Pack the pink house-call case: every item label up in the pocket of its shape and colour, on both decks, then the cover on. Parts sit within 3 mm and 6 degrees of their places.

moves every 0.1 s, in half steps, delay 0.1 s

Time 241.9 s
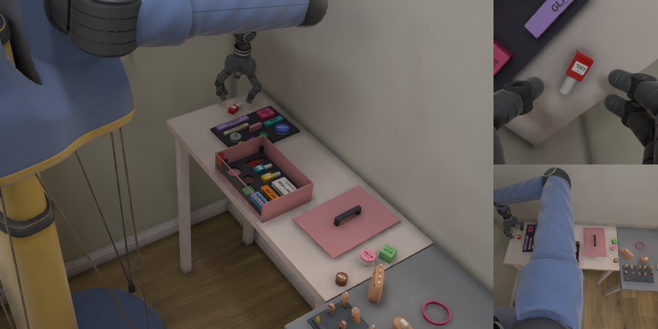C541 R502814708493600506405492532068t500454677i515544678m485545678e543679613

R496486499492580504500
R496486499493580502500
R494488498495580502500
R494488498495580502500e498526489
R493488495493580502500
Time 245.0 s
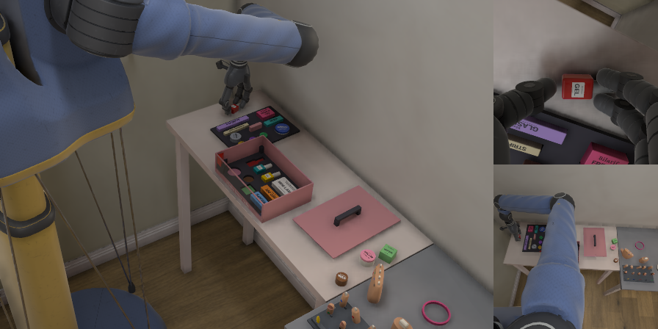C541 R500823706494600504557500582042t500467676i515532678m485532678e539702606

Rt500510501
Rt500505500i500494499m500494499
Rt500499500i500494500m500494500
Rt500505498i500496499m500496499
Rt500511497i500495499m500495499
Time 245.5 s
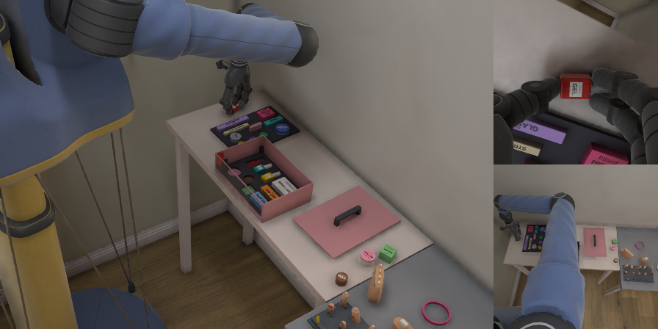C541 R500823706494600504557500582031t500472677i515526679m485526679e539702606

Rt500514496i500494498m500494498
hold
Ri500492497m500492497
hold
R498486499
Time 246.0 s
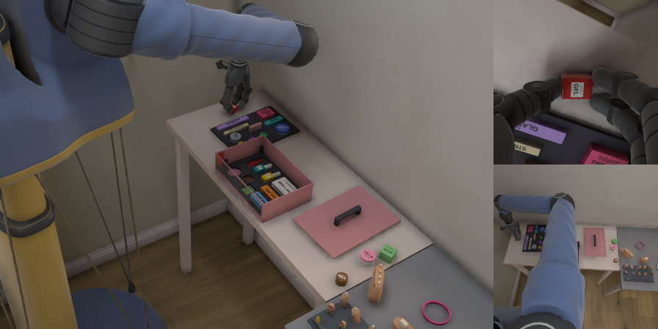C541 R500823706494600504557500582029t500475677i515527678m485526678e539702606

R496466499
R498440495501502498500
R499414485501504496500e531456486
R507404464503508497500e547430477
R513408435501512496500e560422454
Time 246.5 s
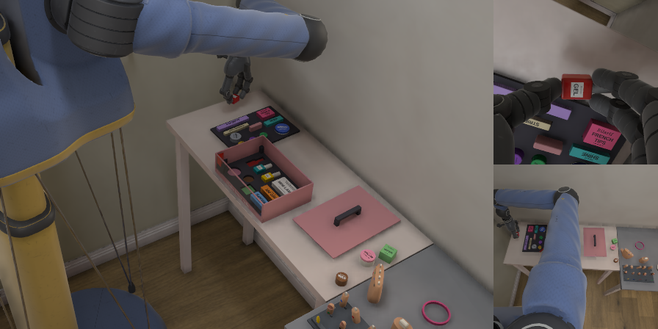C541 R501805702496600506560497580029t500475677i515527678m485526678e547691601

R519434407501512496500e564448425
R522464389501514496500e558484406
R523484380501516496500e553498396
R523494380503516497500e546502393
R523500379503514497500e541502387
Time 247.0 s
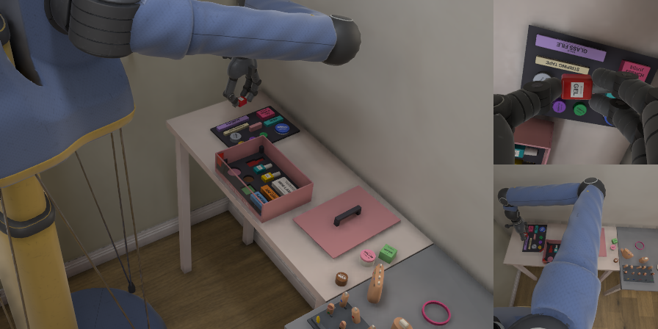C541 R508795672502599510570492571029t500475677i515527678m485526678e563684575

R523500380504514495500e535502387
R523504380502516494500e531502386
R522510382501514496500e526504382
R520530392503512497500e514516386
R517560414503512497500e502536403
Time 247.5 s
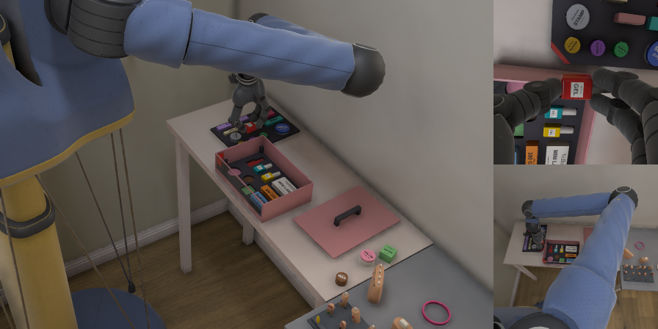C541 R515798642507599514578486561029t500475677i515527678m485526678e570685550

R511576442501508498500e491554426
R503572474501504498500e485556454
R501554492501504498500
R496534499
R496518500
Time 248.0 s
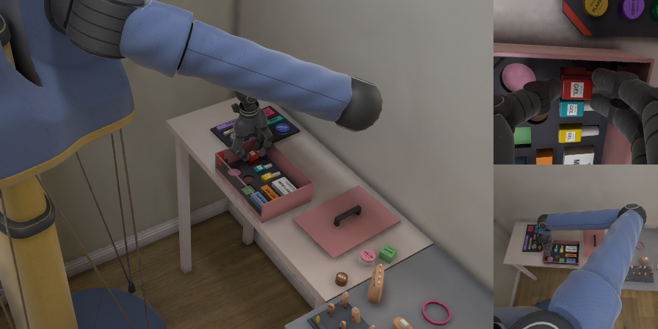C541 R517816632509599514582484556029t500475677i515527678m485526678e568697534

R496506499
hold
hold
hold
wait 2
R495496502
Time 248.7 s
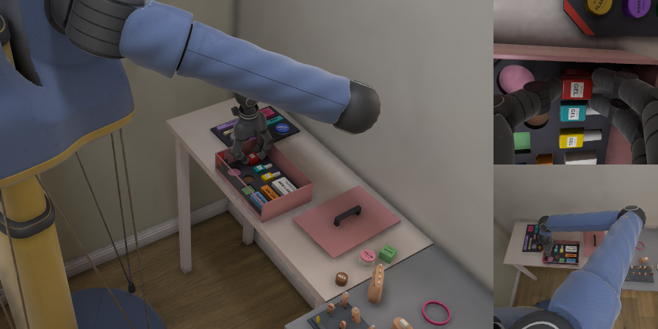C541 R517817632509599514582484556029t500475677i515527678m485526678e567698534

hold
hold
hold
R497498503502504501500
R494498504503506499500
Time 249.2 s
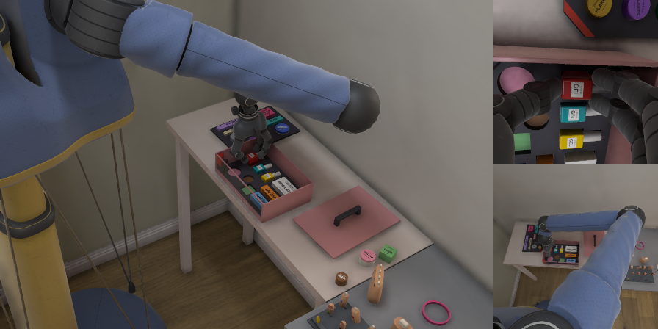C541 R517817632509599515582484555029t500475677i515527678m485526678e567698534

R495500502501504498500
R496502500
R498504499
R498506499
R498508499
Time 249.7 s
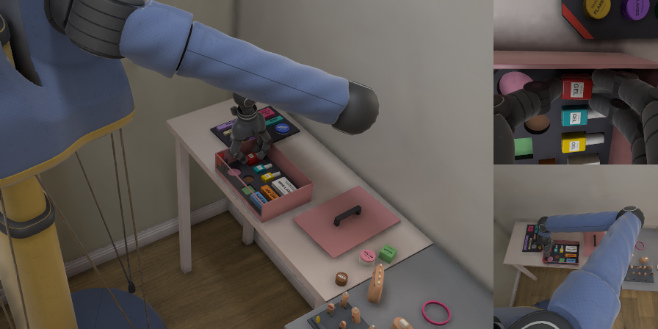C541 R516819632510598515583484553029t500475677i515527678m485526678e567700534

R497506501
R497502501
hold
hold
Rt500508497i500494498m500494498
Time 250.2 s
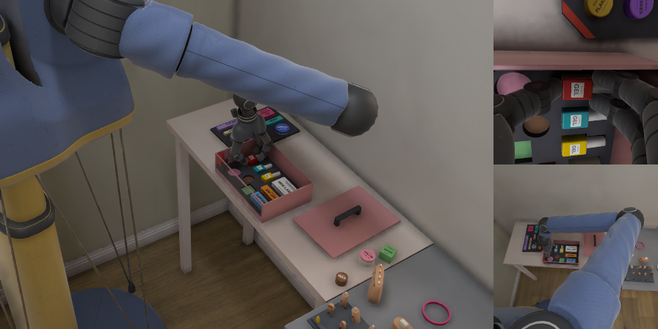C541 R516820632510598515583484553029t500475677i515527678m485527678e567700534

Rt500503499i500498499m500498499
Rt500499500i500501500m500501500
Rt500498500i500502500m500502500
Rt500496500i500503500m500503500
Rt500495500i500504500m500504500
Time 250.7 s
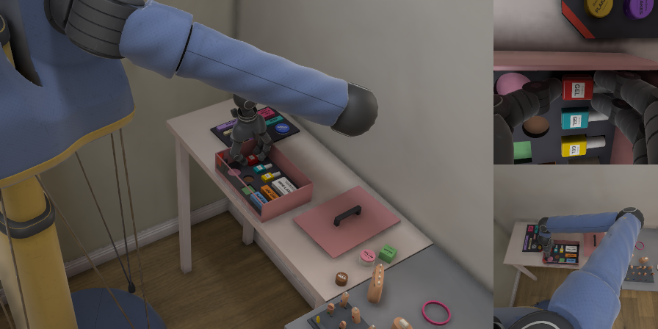C541 R516820632510598515583484553034t500474676i515530678m485530678e567700534

Rt500495501
Rt500495501i500501500
R496496499i500499500m500499500
R496480499t500495501
R497462501
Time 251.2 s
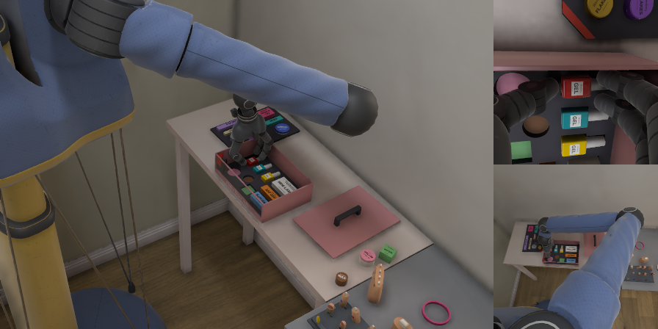C541 R516819632510598515583484553041t500468677i515532678m485532678e567700534

R497450501e511472498
R497452501t500500499e511472500
R497470501t500501500e507482498
hold
hold
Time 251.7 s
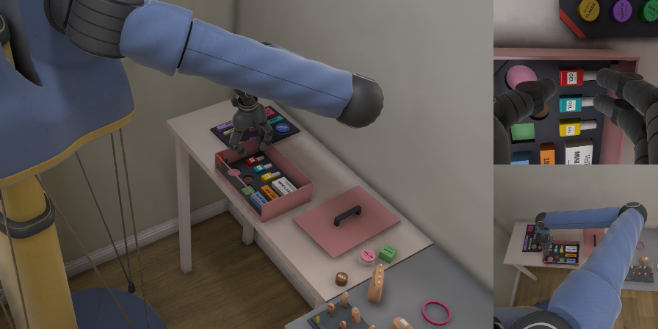C541 R516810632510598515583483553041t500468677i515531678m485531678e569694534

hold
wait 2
R498476499500492500500t500497500i500502500m500502500
R502454494499482497500
R516436478496466494500i500502500m500502500
R534432459494450493500e519438447
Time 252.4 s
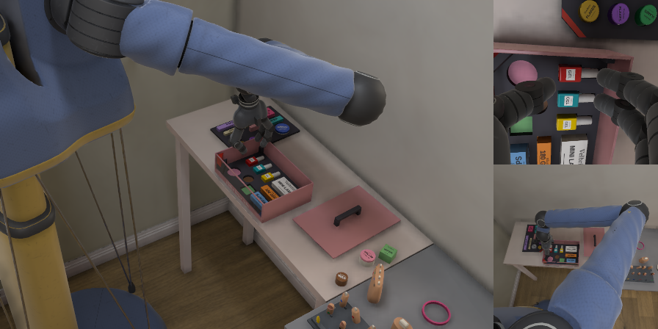C541 R517805632509598516579483559044t500466677i515532678m485533678e570691533

R550452439492440493500e518440417
R560476428492434493500
R562490425490430492500
R558496430490428492500
R555498437493428491500e493472410
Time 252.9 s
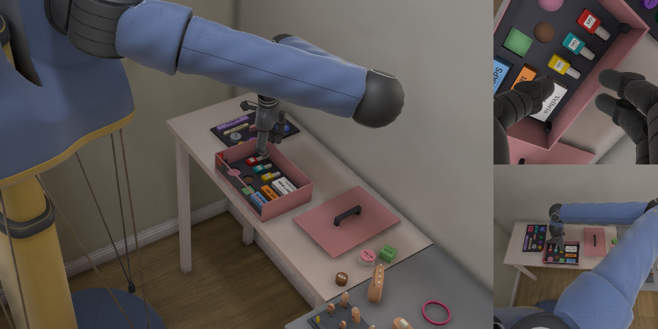C541 R533795613508599514525485596046t500465677i515533678m485533678e573677507

R553498438493428491500e491470414
R550496440493428491500e488470421
R548498439492428493500e487472425
R549498441494428493500e484476428
R549496443494428493500e483478430
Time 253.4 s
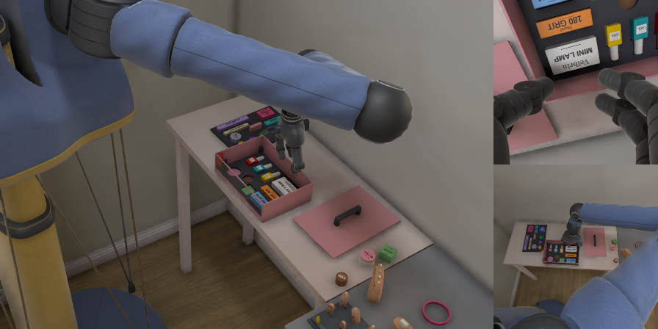C541 R548795596506599513457491590046t500465677i515533678m485533678e569669486

R547496443495428492500e482478440
R547496443495428492500
R546496444494428493500
R544498444494426493500
R547498443495426492500
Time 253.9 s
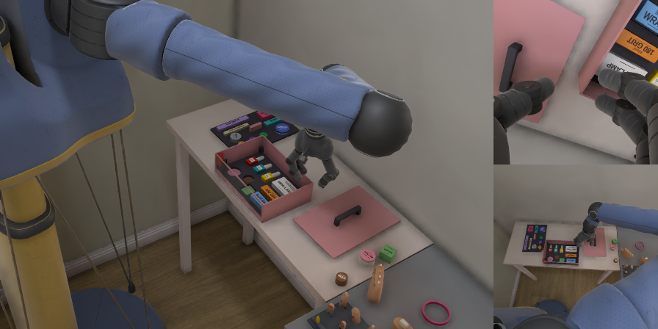C541 R561795581505599512412499547046t500465677i515533678m485533678e565664473

R549496441495426492500e481480454
R549496441494426493500e483478460
R549496443496428494500
R550498440496428494500
R551496438496428494500
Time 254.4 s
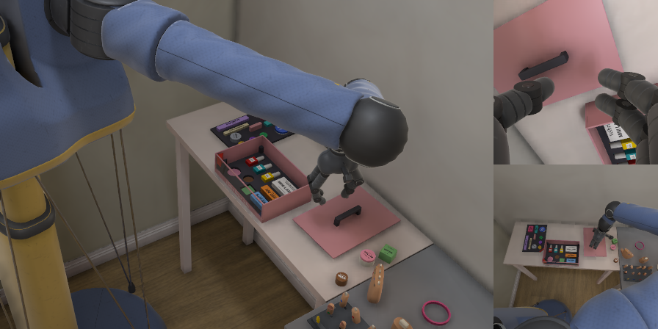C541 R576795563503599510405506471046t500465677i515533678m485533678e559658458

R555496433496428494500
R555498431496428494500
R558506430498428495500
R560514428498430495500e487492478
R547540441498438495500e500500500
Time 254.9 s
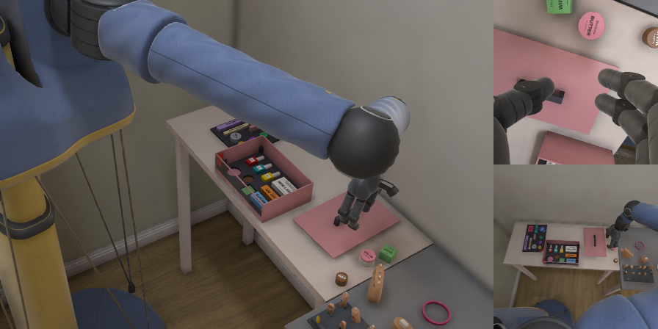C541 R593796544501600509446508416046t500465677i515533678m485533678e553656449

R536562456498444495500
R518562475498462495500
R507544494500480496500
R498522499499490497500
hold
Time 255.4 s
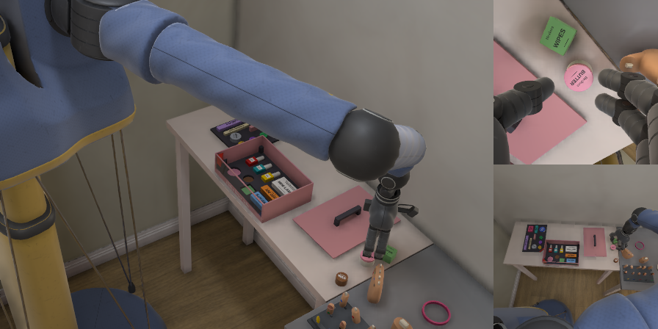C541 R601811536501600508481508402046t500465677i515533678m485533678e556659453

hold
hold
R492512504
R490528505
R492536504
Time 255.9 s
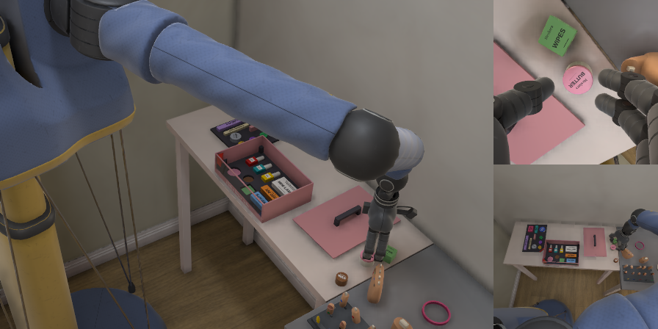C541 R600813536501600508482508402046t500465677i515533678m485533678e556660454

R495534502
R496526500
R496516499
R496506499
hold
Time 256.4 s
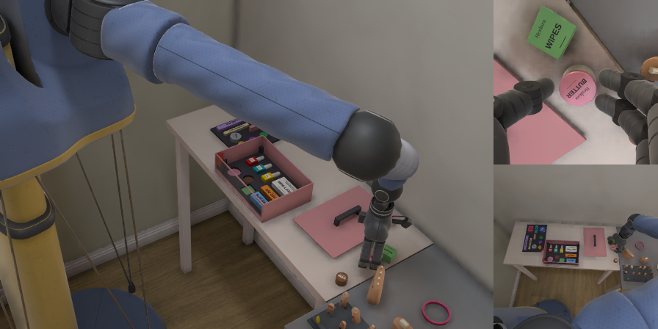C541 R599822536501600508482508402046t500465677i515533678m485533678e558663457

R497496501
hold
Rt500505500i500496500m500495500
Rt500506500i500495500
Rt500506500i500495500m500494500
Rt500506500i500495500m500494500
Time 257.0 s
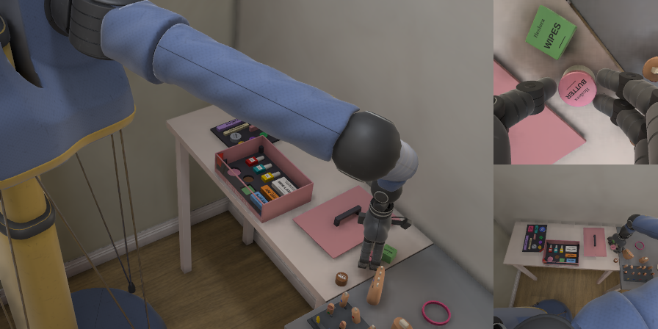C541 R599822537501600508482508402038t500469677i515530678m485530678e558663457

Rt500501500i500495500m500499500
Rt500503499i500498499m500498499
Rt500507497i500496498m500495498
Rt500511497i500495498m500493498
R497494501t500508498m500494499
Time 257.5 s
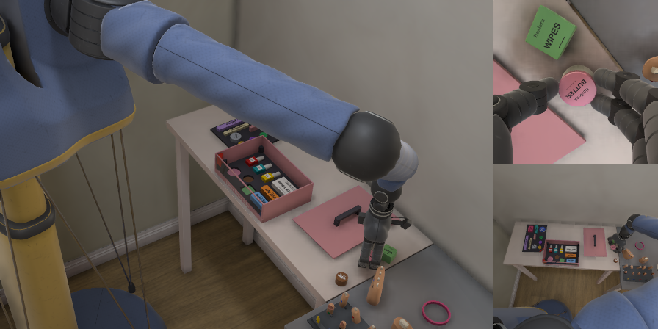C541 R599822537501600508482508402034t500471677i515528678m485528678e558663457

R497476501
R496454500500498500500m500494498
R489426507501492503500
R482404515501486503500m500493498e489466477
R462402533500480504500t500509497i500494498
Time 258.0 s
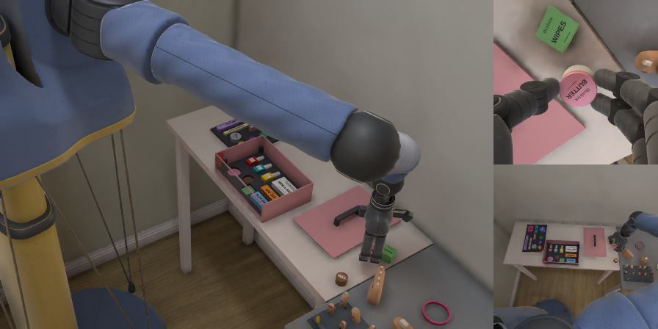C541 R598810537500600508486508401034t500472677i515528678m485528678e555658451

R442416553502476505500t500510497i500493498m500492498
R424444568502472507500
R416470578502470507500
R412486583504468508500e526502544
R411494580505466508500e527506548
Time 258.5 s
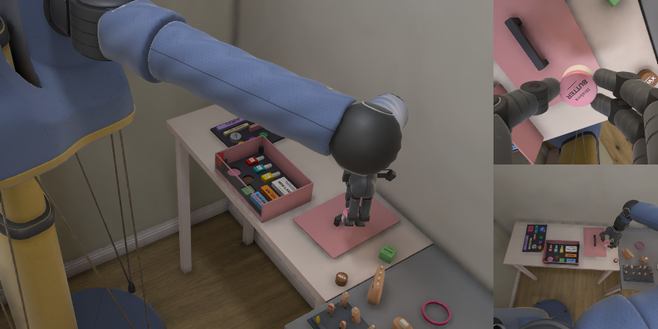C541 R582794552495599510508510401034t500472677i515528678m485528678e556655453

R409498579505464508500e528506551
R407500579508464507500e528512557
R411496580508464507500e527512559
R411496580510464508500e527510561
R410496582511464506500
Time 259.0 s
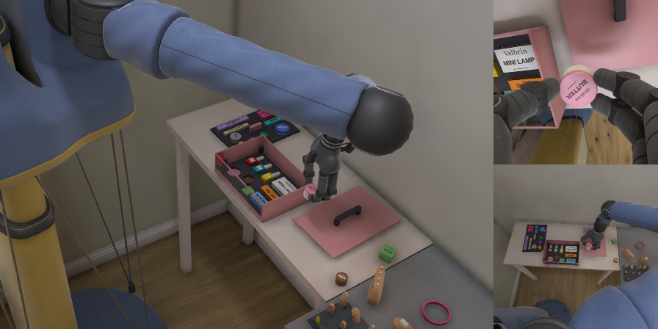C541 R557794574485598511539516410034t500472677i515528678m485528678e564657469

R408496581511464506500
R412496578511466506500
R412498578512466507500
R409498580512468507500e519518577
R408498581511470504500e518516583
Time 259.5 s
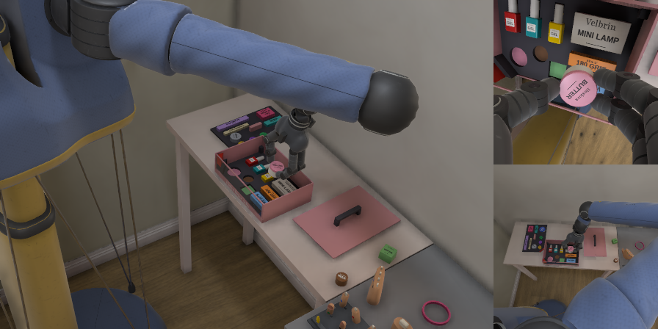C541 R530794598474596514568528433034t500472677i515528678m485528678e572663494

R411504580511472504500e514524584
R412518576511474504500e509532584
R428546563509476503500
R447570546509480503500
R470572523508486503500
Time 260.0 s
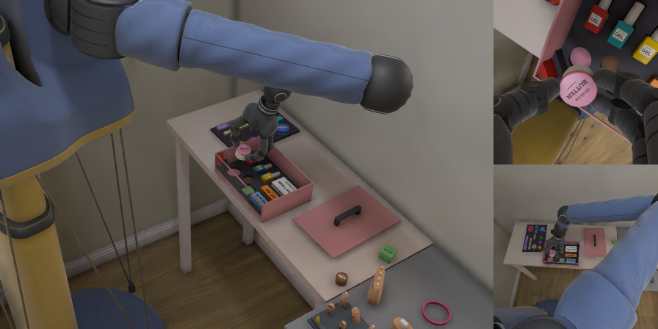C541 R508802618467593515582536455034t500472677i515528678m485528678e574673518

R487562506506492502500
R496544499
R499528497
R498510499
R498502499
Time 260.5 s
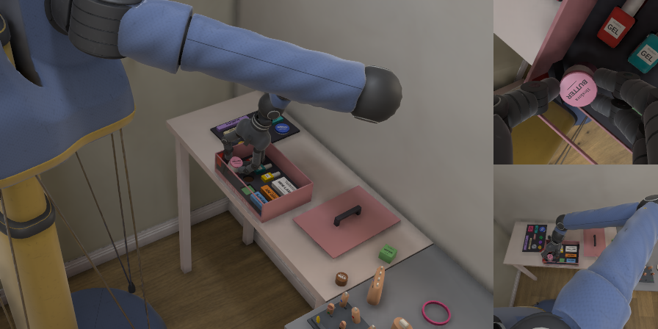C541 R505815620465592516583539461034t500472677i515528678m485528678e573681521

hold
hold
hold
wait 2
R500496500
hold
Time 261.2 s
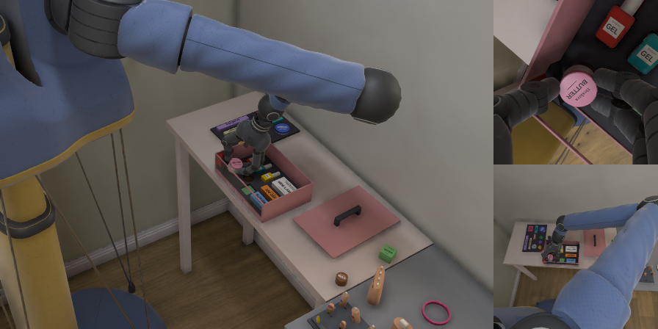C541 R505815620465592516583539461034t500472677i515528678m485528678e573681520

R498498499
hold
hold
R498500499
R498502499
